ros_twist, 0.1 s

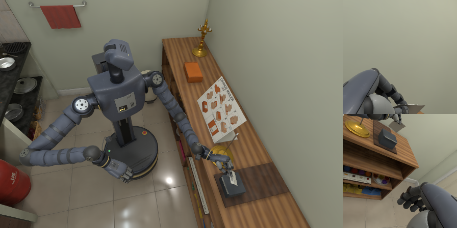R 457 -189 202, 8 7 -99, 78 61 11, 65, tips 15 6 124, 21 87 126, 4 87 125, -12 88 122, -27 90 109. L 776 283 220, 90 -1 -43, -31 -70 -64, 0, tips 15 -40 124, 17 -52 126, 6 -44 67, -10 -42 60, -22 -41 54. Base. Camera 832 -219 1186, -46 38 -80, 56 83 7

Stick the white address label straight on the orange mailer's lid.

right_twist: {linear: {x: 0.000, y: 0.000, z: 0.000}, angular: {x: 0.00, y: 0.00, z: 0.00}}
right_gripper: {position: 0.066}
right_thumb: {thumb_x: 0.000, thumb_y: 0.000, thumb_z: 0.000}
right_index: {index_x: 0.000, index_y: 0.000, index_z: 0.000}
right_middle: {middle_x: 0.000, middle_y: 0.000, middle_z: 0.000}
right_ring: {ring_x: 0.000, ring_y: 0.000, ring_z: 0.000}
right_little: {little_x: 0.000, little_y: 0.000, little_z: 0.000}
left_twist: {linear: {x: -0.119, y: -0.147, z: 0.020}, angular: {x: -0.05, y: -0.06, z: -0.27}}
left_gripper: {position: 0.000}
left_thumb: {thumb_x: 0.000, thumb_y: 0.000, thumb_z: 0.000}
left_index: {index_x: 0.000, index_y: 0.000, index_z: 0.000}
left_middle: {middle_x: 0.000, middle_y: 0.000, middle_z: 0.000}
left_ring: {ring_x: 0.000, ring_y: 0.000, ring_z: 0.000}
left_little: {little_x: 0.000, little_y: 0.000, little_z: 0.000}
cmd_vel: {linear: {x: 0.000, y: 0.000}, angular: {z: 0.00}}
